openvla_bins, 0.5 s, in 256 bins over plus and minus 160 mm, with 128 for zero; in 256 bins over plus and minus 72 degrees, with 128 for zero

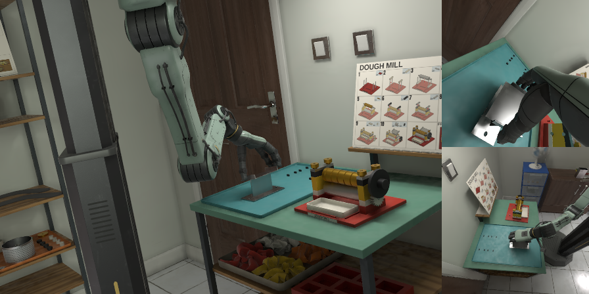R 138 88 1741, 30 95 4, 76 -26 60, 115, tips 20 -15 146, 27 128 147, 5 128 148, -16 128 144. Base. Camera 1300, -16 -97 -20

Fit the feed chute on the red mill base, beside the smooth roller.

128 128 128 128 128 128 219 128 134 130 128 124 130 128 125 130 128 122 129 128 128 128
